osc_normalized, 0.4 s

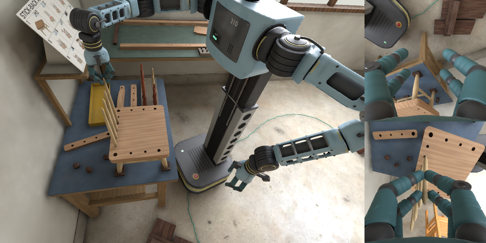R 572 -142 1103, -1 0 -100, -100 0 1, 0, tips 19 -8 130, 19 5 130, -19 10 131, -19 -12 131. L 198 381 864, 15 -15 -98, 71 71 0, 50, tips 19 33 131, 19 -33 131, -19 -33 131, -19 33 131. Base. Camera 580 531 1595, -33 -54 -77, -90 43 9

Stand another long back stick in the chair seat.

[-0.006, -0.008, -0.002, 0.000, 0.000, 0.000, 0.99, 0.000, 0.000, 0.000, 0.000, 0.000, 0.000, 0.000, 0.000, 0.000, 0.000, 0.000, 0.000, 0.000, 0.000, 0.000, 0.000, 0.000, 0.000, 0.11, 0.000, 0.000, 0.000, 0.000, 0.000, 0.000, 0.000, 0.000, 0.000, 0.000, 0.000, 0.000, 0.000, 0.000, 0.000]
